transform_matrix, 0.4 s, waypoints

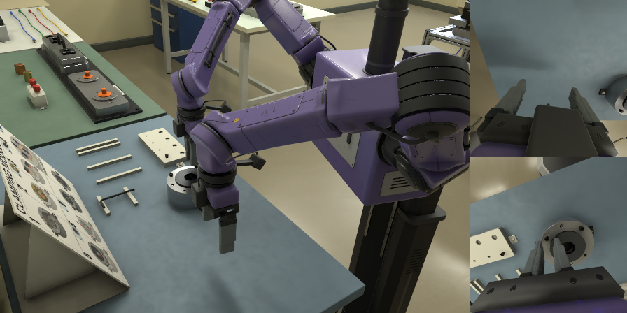R 452 -143 88, 0 0 -100, -21 98 0, 22. L 458 177 118, 0 0 -100, 13 -99 0, 88. Base. Camera 593 786 680, -22 -82 -53, -97 25 2
right matrix: -0.978 -0.207 -0.004 0.452 -0.207 0.978 0.001 -0.143 0.004 0.002 -1.000 0.088; gripper: 0.022
left matrix: 0.991 0.132 -0.005 0.458 0.132 -0.991 -0.003 0.177 -0.005 0.002 -1.000 0.118; gripper: 0.088
base: 0.000 0.000 0.000

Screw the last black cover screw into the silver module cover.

right matrix: -0.439 -0.899 -0.002 0.480 -0.899 0.439 0.000 -0.203 0.001 0.001 -1.000 0.084
left matrix: 0.991 0.132 -0.004 0.458 0.132 -0.991 -0.001 0.177 -0.005 0.001 -1.000 0.118
